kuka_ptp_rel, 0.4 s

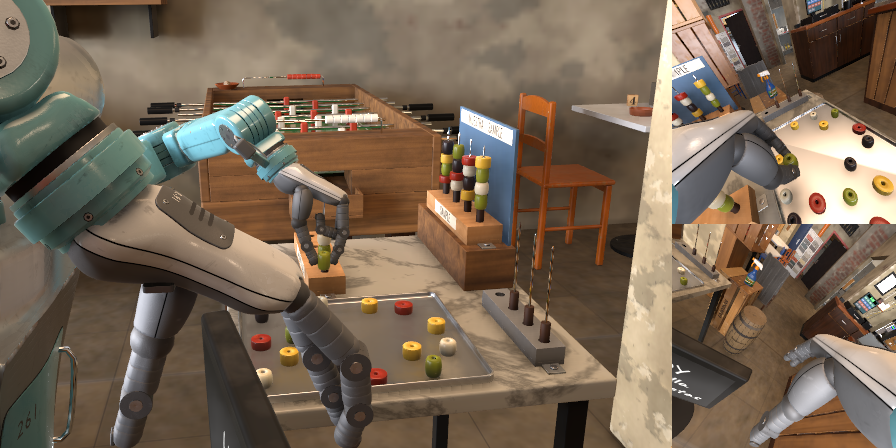R joints 160 79 -87 117 100 -104 39, 430 -369 231, 0 0 -100, 100 0 0, 96, tips 15 -12 123, 21 106 124, 4 106 125. L joints 121 70 -78 127 84 -70 69, 521 212 105, 0 -38 -93, -100 -1 0, 5, tips 15 -32 124, 16 -59 125, 6 -44 64. Torso joints 120. Base. Camera 456 -692 447, 9 95 -31, 100 -9 -1

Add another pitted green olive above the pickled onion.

L: PTP_REL {A1 8.31, A2 3.36, A3 2.44, A4 -9.18, A5 6.79, A6 -9.25, A7 -5.55}
L: GRIP(0.0)
